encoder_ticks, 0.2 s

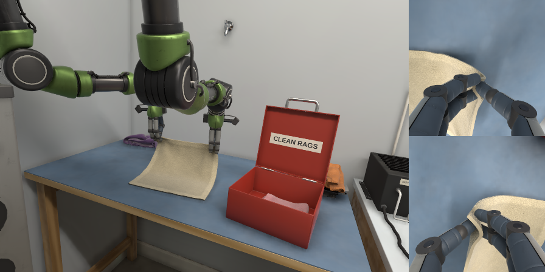R joints -4 7 83 15 -50 155, 584 -167 117, 5 0 -100, -93 -38 -5, 0, tips 0 -7 145, 12 5 148, -12 4 147. L joints -21 6 86 -23 -53 -141, 560 68 126, 9 -5 -99, 98 16 8, 0, tips 0 7 145, 12 -4 147, -12 -3 147. Torso joints 798. Base. Camera -257 -481 397, 89 38 -25, 41 -91 7
2007,2128,2997,2224,1481,3817,0,0,-7,145,12,5,148,-12,4,147,1805,2111,3030,1787,1450,445,0,0,7,145,12,-4,147,-12,-3,147,798,0,0,2048

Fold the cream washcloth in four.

2006,2115,3013,2224,1488,3815,0,0,18,130,12,-18,135,-12,-16,136,1800,2096,3048,1777,1455,454,1,0,-18,130,12,16,136,-12,18,135,798,0,0,2048
